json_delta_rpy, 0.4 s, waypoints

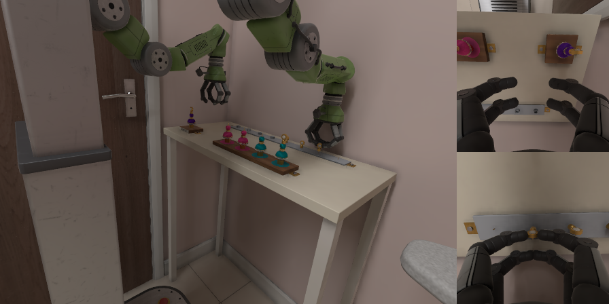R 627 -145 28, 0 0 -100, 1 100 0, 12, tips 18 -14 130, 18 14 130, -18 6 130, -18 -5 130. L 447 261 123, 0 0 -100, 1 100 0, 45, tips 18 30 131, 18 -31 131, -18 -31 131, -18 31 131. Base. Camera -159 -523 257, 63 70 -32, 76 -65 7

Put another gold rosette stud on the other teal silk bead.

{"right": {"position": {"x": -34.5, "y": 11.3, "z": 48.4}, "rotation": {"roll": -0.1, "pitch": 0.0, "yaw": 0.0}, "grip": 0.00, "thumb": {"thumb_x": 0.1, "thumb_y": 5.0, "thumb_z": -2.3}, "index": {"index_x": 0.0, "index_y": -8.1, "index_z": -3.4}, "middle": {"middle_x": 0.0, "middle_y": -8.6, "middle_z": -4.7}, "ring": {"ring_x": 0.0, "ring_y": 9.0, "ring_z": -5.0}}, "left": {"position": {"x": -0.2, "y": 0.1, "z": 0.1}, "thumb": {"thumb_x": 0.0, "thumb_y": -0.1, "thumb_z": 0.0}, "index": {"index_x": 0.0, "index_y": -0.2, "index_z": -0.1}, "middle": {"middle_x": 0.0, "middle_y": -0.2, "middle_z": -0.1}, "ring": {"ring_x": 0.0, "ring_y": -0.2, "ring_z": -0.1}}}
